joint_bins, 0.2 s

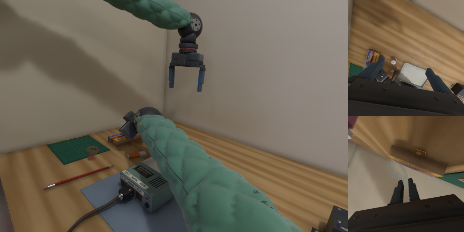R joints 55 21 -69 81 -100 23 -64, 921 156 971, 41 84 -35, -80 16 -58, 14. L joints 103 1 -126 44 126 -76 34, 1041 -25 1137, 0 0 -100, 0 -100 0, 110. Torso joints 802. Camera 434 -336 1207, 83 48 -27, 52 -85 6

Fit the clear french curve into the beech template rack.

128 128 128 127 129 128 127 23 128 128 128 128 128 128 128 255 128
